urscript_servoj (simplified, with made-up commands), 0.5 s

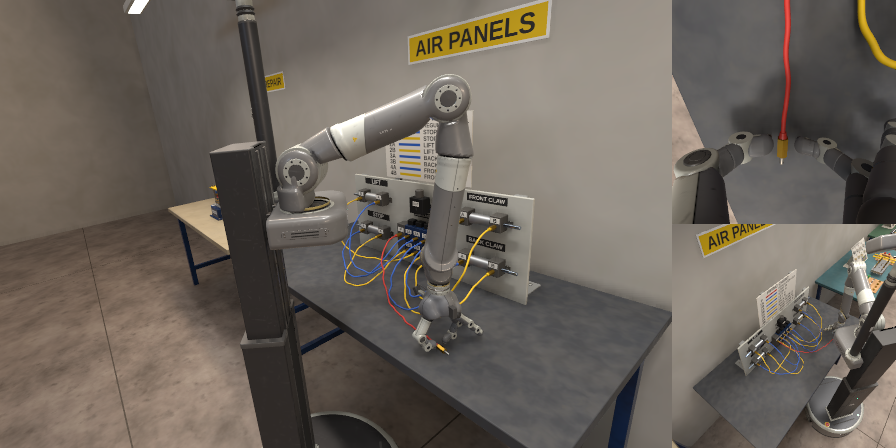R joints 8 64 -2 125 -7 -10 -23, 397 -62 15, 0 0 -100, 90 44 0, 24, tips 0 -25 158, 30 125 157, 0 23 160, -30 125 157. Torso joints 984. Base. Camera 176 -952 701, -4 95 -31, 100 1 -10
servoj([0.1474, 1.1096, -0.0300, 2.1858, -0.1294, -0.1772, -0.3970])
rq_move(214)
set_thumb([0.000, -0.025, 0.158])
set_index([0.030, 0.125, 0.157])
set_middle([0.000, 0.023, 0.160])
set_ring([-0.030, 0.125, 0.157])
set_torso([0.984])
set_base([0.000, 0.000, 0.0000])

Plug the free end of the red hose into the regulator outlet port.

servoj([0.1462, 1.1280, -0.0311, 2.1748, -0.1263, -0.1894, -0.3948])
rq_move(223)
set_thumb([0.000, -0.021, 0.158])
set_index([0.030, 0.124, 0.157])
set_middle([0.000, 0.019, 0.160])
set_base([0.000, 0.000, 0.0001])
